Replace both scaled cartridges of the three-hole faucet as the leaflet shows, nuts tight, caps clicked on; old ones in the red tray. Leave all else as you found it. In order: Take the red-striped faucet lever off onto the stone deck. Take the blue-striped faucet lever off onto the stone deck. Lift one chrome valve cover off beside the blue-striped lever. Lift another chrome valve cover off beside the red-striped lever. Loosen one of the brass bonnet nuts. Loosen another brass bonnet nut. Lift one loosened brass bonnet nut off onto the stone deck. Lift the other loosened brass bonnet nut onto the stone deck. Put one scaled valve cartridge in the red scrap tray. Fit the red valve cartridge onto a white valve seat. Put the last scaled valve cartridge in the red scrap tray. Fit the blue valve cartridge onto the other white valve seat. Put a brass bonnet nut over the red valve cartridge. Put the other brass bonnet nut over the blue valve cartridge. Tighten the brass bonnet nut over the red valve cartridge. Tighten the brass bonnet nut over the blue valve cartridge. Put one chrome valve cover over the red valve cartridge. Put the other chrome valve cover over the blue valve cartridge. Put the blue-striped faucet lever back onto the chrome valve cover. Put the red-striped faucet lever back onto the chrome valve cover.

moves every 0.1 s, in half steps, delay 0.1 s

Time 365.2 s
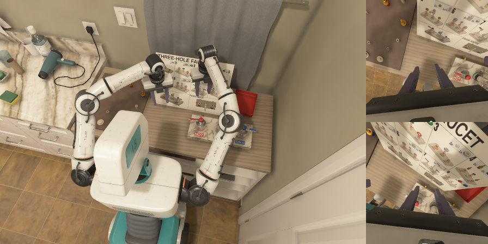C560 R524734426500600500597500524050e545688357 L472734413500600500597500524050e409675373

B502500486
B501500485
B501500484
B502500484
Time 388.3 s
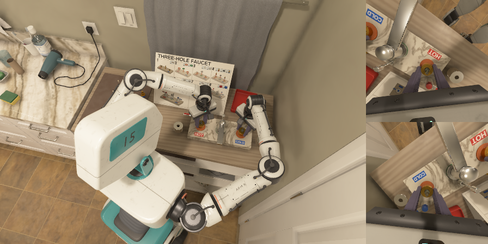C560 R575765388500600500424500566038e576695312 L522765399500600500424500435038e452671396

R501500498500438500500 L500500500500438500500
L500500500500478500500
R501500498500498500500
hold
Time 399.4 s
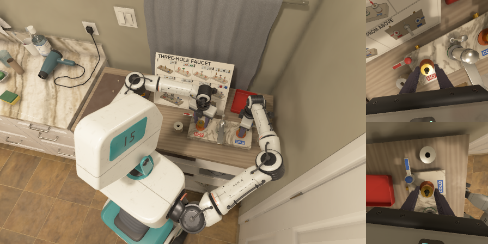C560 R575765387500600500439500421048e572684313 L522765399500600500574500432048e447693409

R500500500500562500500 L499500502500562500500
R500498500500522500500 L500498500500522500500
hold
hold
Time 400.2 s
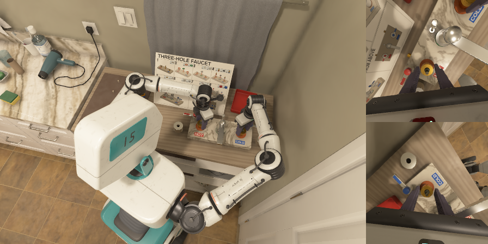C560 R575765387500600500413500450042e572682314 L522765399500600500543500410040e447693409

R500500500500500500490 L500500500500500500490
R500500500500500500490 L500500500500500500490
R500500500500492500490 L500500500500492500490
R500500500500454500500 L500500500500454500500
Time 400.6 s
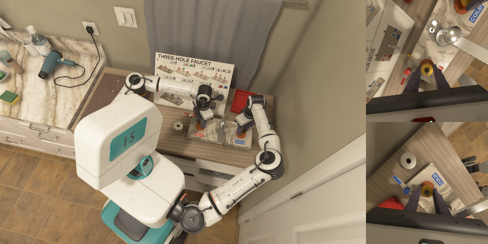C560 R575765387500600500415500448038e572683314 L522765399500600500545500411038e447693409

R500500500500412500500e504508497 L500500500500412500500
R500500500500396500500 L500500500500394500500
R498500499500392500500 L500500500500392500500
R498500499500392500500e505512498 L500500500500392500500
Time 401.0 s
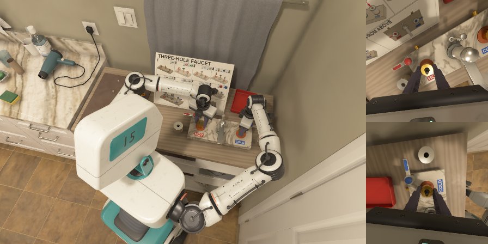C560 R575765387500600500472500404038e573685313 L522765399500600500593500464038e447691408

R498500499500392500500 L500500500500392500500
R498500499500392500500e504508497 L500500500500392500500
R498500499500392500500 L501500498500392500500
R498500499500392500500 L501500498500392500500e504482493
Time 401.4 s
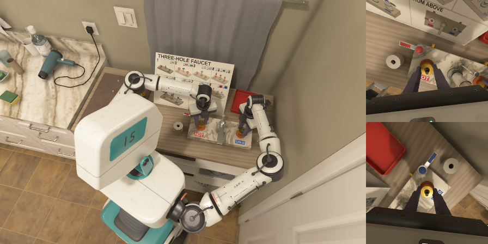C560 R575765388500600500551500414038e574688313 L522765399500600500590500544038e447689408

R499500497500392500500 L501500498500392500500
R499500497500390500500e503506499 L501500498500392500500
R499500497500390500500 L501500498500392500500
R499502497500392500500 L502500501500392500500
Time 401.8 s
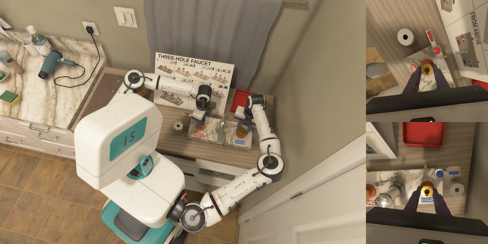C560 R575765388500600500598500480038e575690313 L522765399500600500528500596038e448685406

R499502497500392500500e503506495 L502500501500392500500
R499502497500392500500 L502500501500390500500e504478489
R499502497500392500500 L502500501500390500500
R501502498500392500500 L502500501500392500500
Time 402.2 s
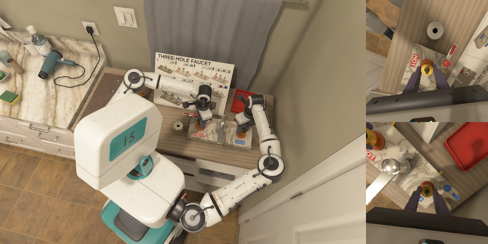C560 R575765388500600500581500559038e575692313 L522764399500600500448500586038e449681404

R501502498501392498500e503502495 L502500501500392500500
R501502498501392498500 L502500501500392500500
R501502498501392498500 L502500501500392500500
R501502498501392498500 L502500501500392500500
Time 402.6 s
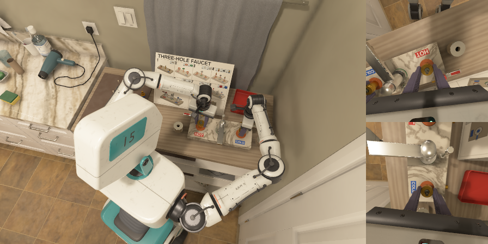C560 R575764388499600500512500599038e575693312 L522764399500600500402500520038e449677402

R501502498501392498500e503504495 L502500501500392500500
R501502498501392498500 L501500503500392500500
R501502498500390500500 L499500502500390500500
R501502498500390500500e501504498 L499500502502390501500e508474477
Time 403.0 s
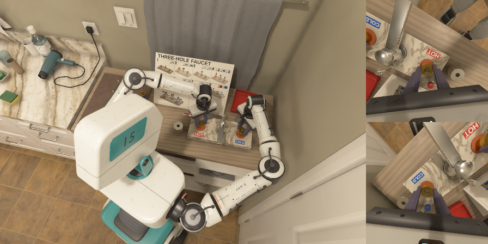C560 R575764388500600500435500576038e576695312 L522764399500600500419500441038e450673399

R501502498500400500500 L499500502502400501500
R501502498500438500500 L499500502502438501500
R501502498500478500500
hold
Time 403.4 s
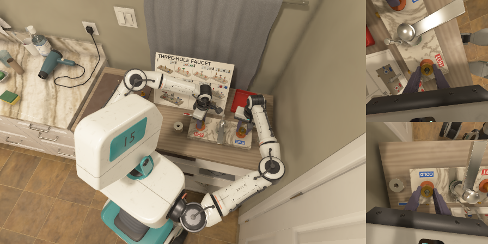C560 R575764387500600500407500536038e576695312 L522764399500600500456500410038e452670396

L499500502500500500500
hold
R500502500500502500510 L499500502502500501510
hold
hold
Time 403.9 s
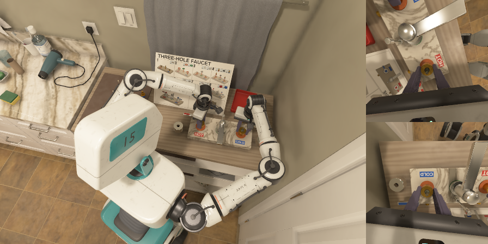C560 R575764387500600500407500536038e576695312 L522764399500600500456500410038e452670396

hold
R500500500500500500500 L501500498
hold
R500498500500508500500 L501500498500508500500
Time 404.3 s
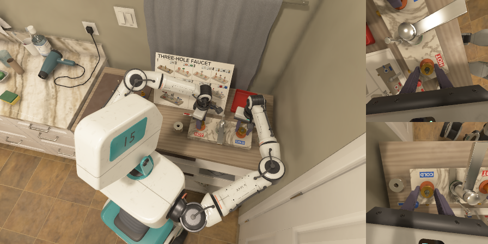C560 R575765387500600500407500536048e576695312 L522764399500600500456500410048e452670396

R500500500500546500500 L500500500500546500500
R500500500500586500500e499492497 L500500500500586500500
R500500500500604500500 L500500500500604500500
R499500502500608500500e497490501 L500502500500608500500
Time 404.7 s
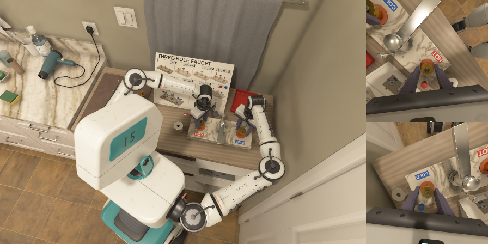C560 R575764387500600500439500580048e576694312 L522764399500600500416500446048e451673399

R500502500500610500500 L500502500500608500500
R500500500500608500500 L500500500500608500500
R500500500500608500500e498492499 L500500500500608500500
R500500500500608500500 L500500500500608500500
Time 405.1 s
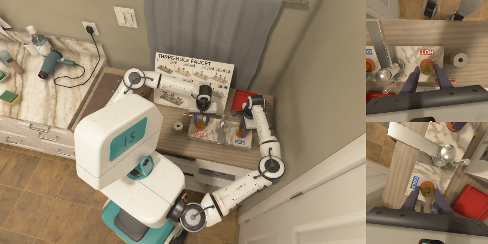C560 R575765387500600500518500598048e576693312 L522764399500600500403500526048e449678402

R499498502500608500500 L500500500499608502500
R500500500499608502500e496490503 L500500500500608500500
R500502500499608502500 L500500500500608500500
R500500500500608500500 L500500500500608500500e499512506
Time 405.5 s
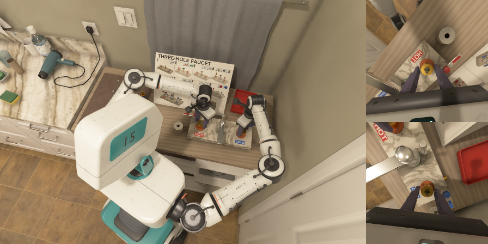C560 R575765387500600500585500553048e575691313 L522764399500600500454500589048e448682405

R500500500500608500500 L500500500500608500500
R500498500500608500500e497488498 L500500500500608500500
R500500500500608500500 L500502500500608500500
R500500500500608500500 L500500500499608502500
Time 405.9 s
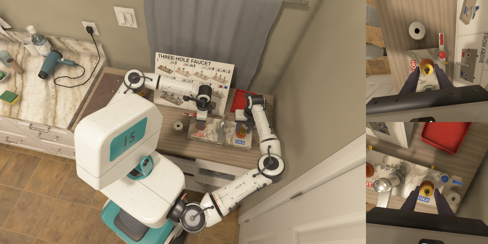C560 R575765387500600500597500474048e574689313 L522764399500600500534500594048e448685406

R500500500500608500500e497490501 L500500500499608502500
R500500500502608501500 L500500500500608500500
R500500500502608501500e497488501 L500500500500608500500
R500500500499608502500 L500502500500608500500
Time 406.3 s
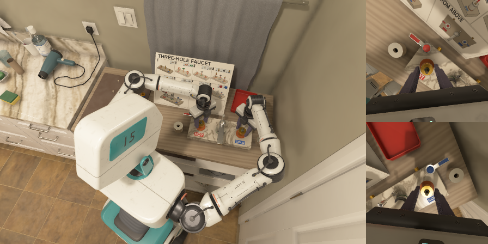C560 R575765387500600500546500411048e574687313 L522764399500600500592500539048e448689407

R500498500499608502500 L500500500500608500500
R500500500500608500500e495486502 L500500500500608500500e499506502
R500500500500608500500 L500500500500608500500
R500500500500608500500 L500500500500608500500
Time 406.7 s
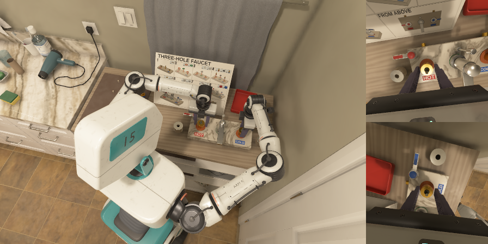C560 R575765387500600500466500406048e573685313 L522764399500600500591500458048e447691408

R500500500500608500500e495486502 L500500500499608502500
R500500500502600501500 L500500500500600500500
R500500500502562501500 L500500500500562500500
R500500500500522500500 L500500500502522501500
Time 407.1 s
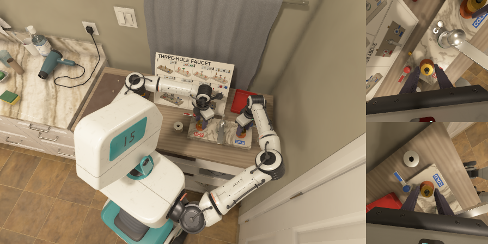C560 R575765387500600500414500448048e572683313 L522764399500600500544500410048e447693409

hold
hold
R500500500500498500460 L500500500500498500460
R500500500500500500460 L500500500500500500460
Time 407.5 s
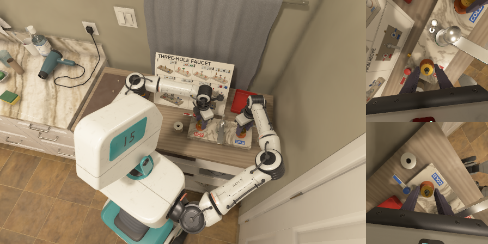C560 R575765387500600500414500449048e572683314 L522764399500600500543500410048e448693409

R500500500500500500460 L500500500500500500460
hold
R500500500500500500490 L500500500498500499490
R500500500500500500490 L500500500498500499490
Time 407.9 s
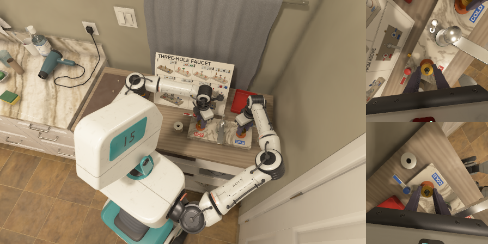C560 R575765387500600500414500450037e572683314 L522764399500600500543500410037e447693409

R500500500500492500490 L500500500500492500490
R500500500500454500500e500502500 L500500500500454500500
R500500500500414500500 L500500500500412500500
R500500500500396500500 L500500500500394500500
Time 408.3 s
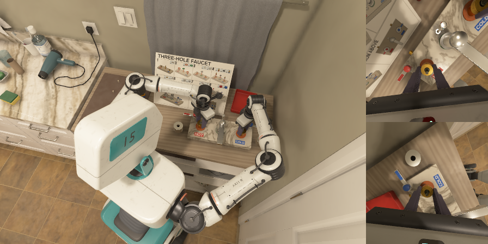C560 R575765387500600500436500424037e572684313 L522764399500600500571500430037e447693408

R500500500500392500500e505510498 L500500500500392500500e500484496
R498500499500392500500 L500500500500392500500
R498500499500392500500 L500500500500392500500
R498500499500390500500e504508497 L500500500500392500500
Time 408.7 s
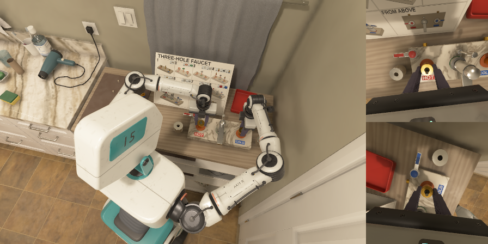C560 R575764388500600500512500401037e574687313 L522764399500600500600500505037e448690408

R498500499500390500500 L500500500500392500500
R498500499500392500500 L500500500500392500500
R499500497501392498500e505508496 L500500500500392500500
R499500497501392498500 L500500500500392500500e502480492
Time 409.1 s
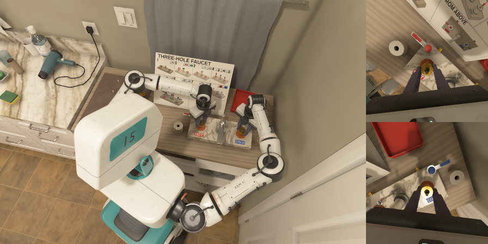C560 R575764388500600500582500442037e574689313 L522764399500600500564500577037e448687407

R499500497500392500500 L500500500500392500500
R499500497498392499500e502508501 L500500500502392501500
R499500497498392499500 L502500501502392501500
R499500497500392500500e503508499 L502500501500390500500
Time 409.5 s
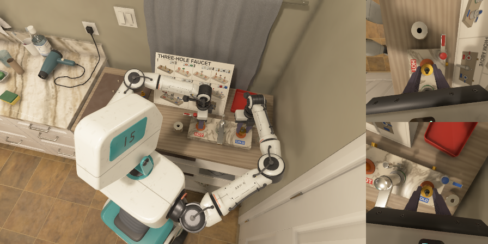C560 R575764388500600500598500521037e575691312 L522764399499600500487500599037e448683405

R501500498501392498500 L502500501501390498500
R501500498499392497500e501504498 L502500501501392498500
R501500498501392498500 L502500501500392500500
R501500498501392498500 L502500501502392501500
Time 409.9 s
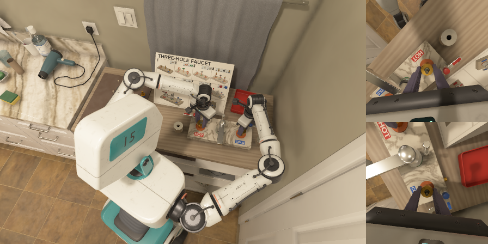C560 R575764388499600500551500586037e575693313 L522764399500600499418500557037e449680404

R501500498501392498500e502502497 L502500501502392501500
R501500498501390498500 L500500500501392498500
R501500498501390498500 L500500500502392501500e505474482
R501500498501392498500 L500500500502392501500
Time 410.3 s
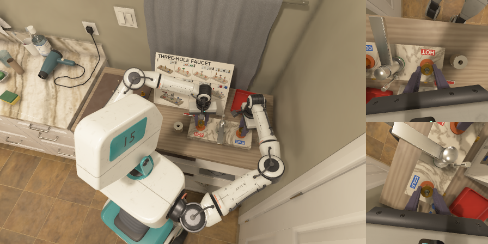C560 R575764388500600500470500596037e575694313 L522764399500600500402500478037e450675401

R501500498500392500500e502504497 L500500500502392501500
R501500498500392500500 L500500500500392500500
R501500498500400500500 L500500500500400500500
R501500498500438500500 L500500500502438501500
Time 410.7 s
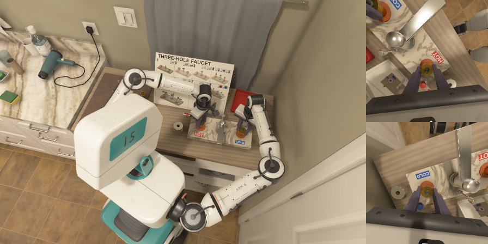C560 R575764387500600500411500545037e576695312 L522764399500600500448500415037e451671397

R501500498500478500500 L500500500500478500500
hold
hold
R500500500500500500511 L500500500500500500511
hold
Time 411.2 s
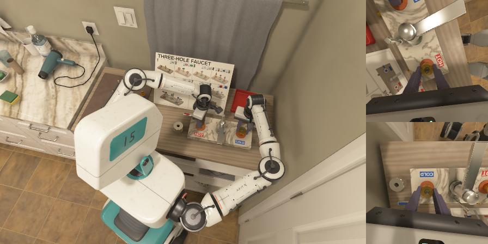C560 R575764387500600500407500536037e576696312 L522764399500600500456500410037e451670397

hold
hold
hold
hold
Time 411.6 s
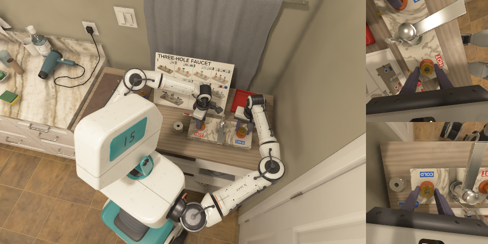C560 R575764387500600500407500536048e576696312 L522764399500600500456500410048e451670396

R500500500500508500500e499492497 L500500500500508500500
R500500500500546500500e498490499 L500500500500546500500
R500500500500588500500 L500500500500588500500
R500500500500606500500 L500500500500606500500
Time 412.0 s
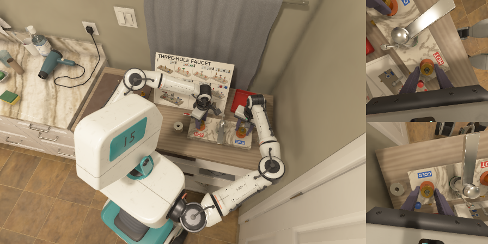C560 R575764387500600500425500566048e576695312 L522764399500600500428500430048e451672398

R500500500500608500500e498492499 L500500500500608500500
R500500500500608500500 L500500500500608500500
R500500500500608500500 L502500501500608500500
R500500500500608500500e499492497 L500500500500608500500
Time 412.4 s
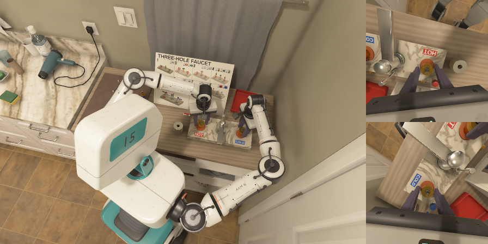C560 R575764387500600500497500600048e576694312 L522764399500600500400500506048e449677402

R500500500500608500500 L500500500500608500500
R499498502500608500500e497490501 L500500500500608500500
R500500500500608500500 L500502500500608500500
R500500500500608500500 L500500500500608500500e496512507
